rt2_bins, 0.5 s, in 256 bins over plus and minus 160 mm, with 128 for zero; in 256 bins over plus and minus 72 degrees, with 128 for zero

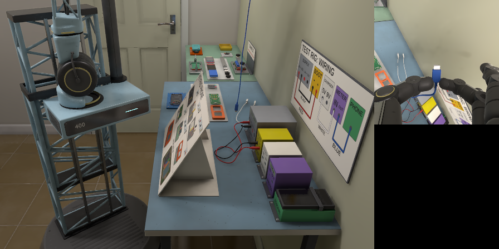R 296 632 538, 26 62 -74, 80 28 52, 9, tips 0 -18 158, 30 97 176, 0 15 161, -30 95 176. Base. Camera 1170 -339 683, -70 53 -49, 60 80 1

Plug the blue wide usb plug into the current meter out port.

0 200 65 138 129 132 105 255 128 128 128 128 128 128 128 128 128 128 128 128 128 128 128
